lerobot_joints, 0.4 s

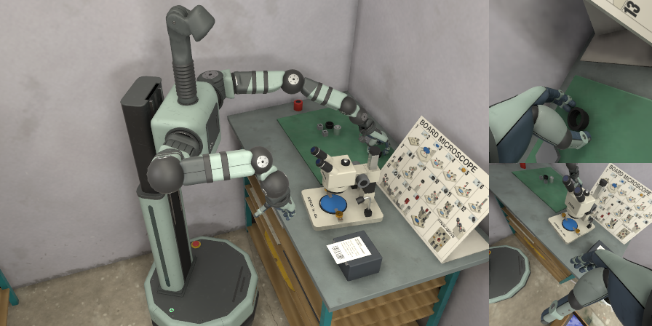R joints 162 57 27 107 64 -49 -75, 378 -307 254, -48 5 -88, 71 60 -35, 81, tips 13 -10 103, 18 89 104, 3 90 105, -11 90 102. L joints 94 20 41 40 32 -9 -35, 710 316 27, -1 0 -100, -97 -25 1, 47, tips 13 -10 104, 20 -69 106, 5 -69 105, -8 -34 55. Torso joints 705. Base. Camera 527 -1217 1209, -18 75 -64, 98 20 -4
{"right_j1.pos": 162.4, "right_j2.pos": 56.6, "right_j3.pos": 27.1, "right_j4.pos": 106.6, "right_j5.pos": 63.5, "right_j6.pos": -49.1, "right_j7.pos": -74.6, "right_grip.pos": 100, "right_thumb_x.pos": 12.5, "right_thumb_y.pos": -10.3, "right_thumb_z.pos": 103.3, "right_index_x.pos": 17.7, "right_index_y.pos": 89.0, "right_index_z.pos": 104.3, "right_middle_x.pos": 3.3, "right_middle_y.pos": 89.5, "right_middle_z.pos": 105.3, "right_ring_x.pos": -10.5, "right_ring_y.pos": 89.9, "right_ring_z.pos": 102.2, "left_j1.pos": 94.1, "left_j2.pos": 20.0, "left_j3.pos": 40.9, "left_j4.pos": 40.3, "left_j5.pos": 31.9, "left_j6.pos": -8.8, "left_j7.pos": -35.2, "left_grip.pos": 58, "left_thumb_x.pos": 12.6, "left_thumb_y.pos": -9.7, "left_thumb_z.pos": 104.2, "left_index_x.pos": 20.1, "left_index_y.pos": -68.9, "left_index_z.pos": 105.5, "left_middle_x.pos": 5.3, "left_middle_y.pos": -69.1, "left_middle_z.pos": 105.3, "left_ring_x.pos": -8.3, "left_ring_y.pos": -33.9, "left_ring_z.pos": 55.4, "t1.pos": 704.6, "forward.pos": 0.0, "left.pos": 0.0, "turn_left.pos": 0.0}

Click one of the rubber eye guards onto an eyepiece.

{"right_j1.pos": 162.4, "right_j2.pos": 56.6, "right_j3.pos": 27.2, "right_j4.pos": 106.6, "right_j5.pos": 63.5, "right_j6.pos": -49.1, "right_j7.pos": -74.6, "right_grip.pos": 100, "right_thumb_x.pos": 12.5, "right_thumb_y.pos": -10.2, "right_thumb_z.pos": 103.3, "right_index_x.pos": 17.8, "right_index_y.pos": 89.0, "right_index_z.pos": 104.3, "right_middle_x.pos": 3.3, "right_middle_y.pos": 89.5, "right_middle_z.pos": 105.3, "right_ring_x.pos": -10.6, "right_ring_y.pos": 89.9, "right_ring_z.pos": 102.2, "left_j1.pos": 94.1, "left_j2.pos": 20.0, "left_j3.pos": 40.9, "left_j4.pos": 40.3, "left_j5.pos": 31.9, "left_j6.pos": -8.8, "left_j7.pos": -35.2, "left_grip.pos": 41, "left_thumb_x.pos": 12.7, "left_thumb_y.pos": -16.7, "left_thumb_z.pos": 104.2, "left_index_x.pos": 20.1, "left_index_y.pos": -60.5, "left_index_z.pos": 105.6, "left_middle_x.pos": 5.3, "left_middle_y.pos": -61.2, "left_middle_z.pos": 105.3, "left_ring_x.pos": -8.3, "left_ring_y.pos": -34.3, "left_ring_z.pos": 55.7, "t1.pos": 704.6, "forward.pos": 0.0, "left.pos": -0.1, "turn_left.pos": 0.0}
